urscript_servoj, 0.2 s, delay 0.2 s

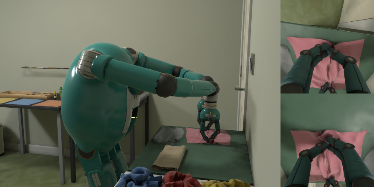R joints 81 23 -75 69 79 -82 -125, 499 -7 838, 0 0 -100, -99 -13 0, 0, tips 0 -7 146, 12 6 147, -12 6 147. L joints 64 46 -60 94 -108 89 62, 469 169 841, 1 0 -100, 100 9 1, 0, tips 0 8 146, 12 -4 146, -12 -3 147. Torso joints 487. Base. Camera 575 -1431 1299, -27 95 -17, 96 28 -1
servoj([1.4152, 0.3986, -1.3020, 1.2089, 1.3742, -1.4307, -2.1900]) # right
rq_move(255) # right
set_thumb([0.000, -0.007, 0.146]) # right
set_index([0.012, 0.006, 0.147]) # right
set_middle([-0.012, 0.006, 0.147]) # right
servoj([1.1230, 0.8097, -1.0519, 1.6351, -1.8927, 1.5486, 1.0857]) # left
rq_move(255) # left
set_thumb([0.000, 0.008, 0.146]) # left
set_index([0.012, -0.004, 0.146]) # left
set_middle([-0.012, -0.003, 0.147]) # left
set_torso([0.487])
set_base([0.000, 0.000, 0.0000])

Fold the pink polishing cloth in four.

servoj([1.4176, 0.4008, -1.3006, 1.2076, 1.3749, -1.4333, -2.1925]) # right
set_thumb([0.000, 0.009, 0.138]) # right
set_index([0.012, -0.006, 0.142]) # right
set_middle([-0.012, -0.006, 0.141]) # right
servoj([1.1312, 0.8102, -1.0480, 1.6376, -1.8873, 1.5566, 1.0884]) # left
set_thumb([0.000, -0.006, 0.139]) # left
set_index([0.012, 0.006, 0.142]) # left
set_middle([-0.012, 0.008, 0.142]) # left
set_base([0.000, 0.000, -0.0001])
